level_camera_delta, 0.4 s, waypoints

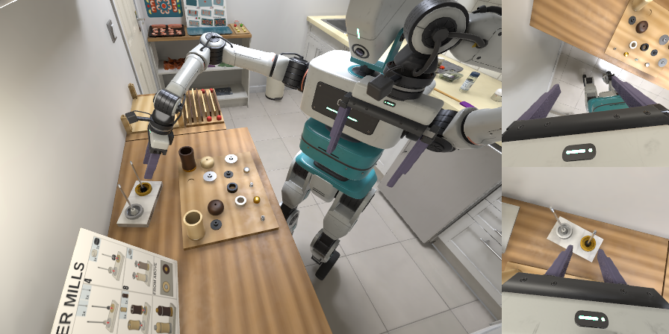R -332 581 552, -42 90 -15, -34 0 94, 62. L 250 337 354, 0 100 0, -73 0 69, 128. Base. Camera 719, 3 71 70, 100 -4 0

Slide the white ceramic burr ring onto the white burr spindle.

R647524478500468499499 L500500500 B500500500
